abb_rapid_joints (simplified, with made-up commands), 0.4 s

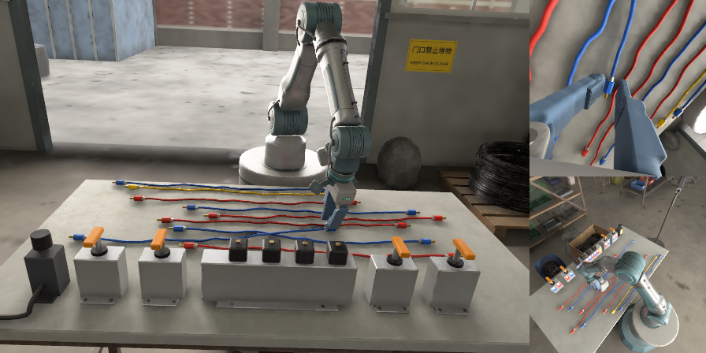R joints -12 30 106 0 60 -90, 481 94 841, -27 -6 -96, -94 -20 28, 22. Torso joints 62. Base. Camera 1417 -108 1369, -91 2 -40, 1 100 4
MoveAbsJ [-12.0,29.7,105.8,-0.3,60.4,-90.2], v10, fine, tool0;
g_MoveTo 21.6;
Set_torso [62.0];
Set_base [0.0,0.0,0.0];

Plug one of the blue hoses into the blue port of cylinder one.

MoveAbsJ [-11.7,32.1,105.8,-0.1,58.0,-89.8], v60, fine, tool0;
Set_base [0.2,0.0,0.0];
